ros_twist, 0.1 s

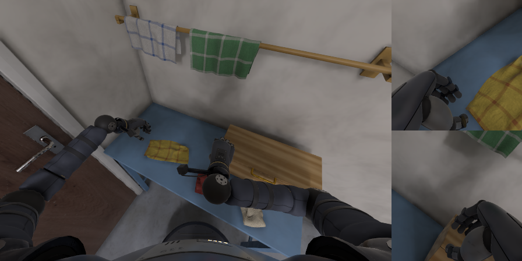R 423 -80 206, 46 -7 -89, 85 -27 46, 28, tips 15 25 124, 21 68 125, 4 68 125, -13 69 122, -27 71 109. L 576 261 102, 0 -10 -99, -89 45 -5, 30, tips 15 -24 124, 21 -69 125, 4 -69 125, -13 -70 122, -28 -71 109. Base. Head 0 52. Camera 126 0 720, 61 0 -79, 0 -100 0

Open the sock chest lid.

right_twist: {linear: {x: -0.072, y: -0.108, z: 0.004}, angular: {x: -0.10, y: -0.31, z: -0.15}}
right_gripper: {position: 0.027}
right_thumb: {thumb_x: 0.000, thumb_y: 0.000, thumb_z: 0.000}
right_index: {index_x: 0.000, index_y: 0.000, index_z: 0.000}
right_middle: {middle_x: 0.000, middle_y: 0.000, middle_z: 0.000}
right_ring: {ring_x: 0.000, ring_y: 0.000, ring_z: 0.000}
right_little: {little_x: 0.000, little_y: 0.000, little_z: 0.000}
left_twist: {linear: {x: 0.000, y: 0.000, z: 0.000}, angular: {x: 0.00, y: 0.00, z: 0.00}}
left_gripper: {position: 0.030}
left_thumb: {thumb_x: 0.000, thumb_y: 0.000, thumb_z: 0.000}
left_index: {index_x: 0.000, index_y: 0.000, index_z: 0.000}
left_middle: {middle_x: 0.000, middle_y: 0.000, middle_z: 0.000}
left_ring: {ring_x: 0.000, ring_y: 0.000, ring_z: 0.000}
left_little: {little_x: 0.000, little_y: 0.000, little_z: 0.000}
cmd_vel: {linear: {x: 0.000, y: 0.000}, angular: {z: 0.00}}
head: {pan: 0.00, tilt: 0.00}
